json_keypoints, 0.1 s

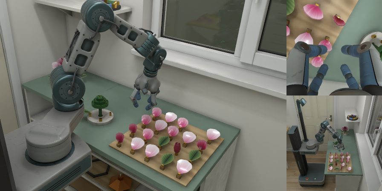R 543 -29 151, 8 22 -97, 30 92 24, 54, tips 0 -36 157, 36 0 157, 0 37 157, -36 0 157. Base. Camera -369 -664 771, 73 51 -47, 59 -81 4
{"arm": {"points": [533.8, -56.0, 268.0, 532.3, -63.1, 142.7, 554.3, 5.0, 160.3], "thumb": [0.0, -36.1, 157.3], "index": [36.0, 0.0, 157.4], "middle": [0.0, 36.5, 157.3], "ring": [-35.8, 0.0, 157.2]}, "base": [0.0, 0.0, 0.000]}

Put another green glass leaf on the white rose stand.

{"arm": {"points": [513.6, -113.1, 257.7, 513.1, -125.4, 132.8, 542.9, -60.0, 147.8], "thumb": [0.0, -36.4, 157.3], "index": [36.3, 0.0, 157.5], "middle": [0.0, 36.1, 157.4], "ring": [-36.2, 0.0, 157.3]}, "base": [0.1, 0.0, 0.000]}
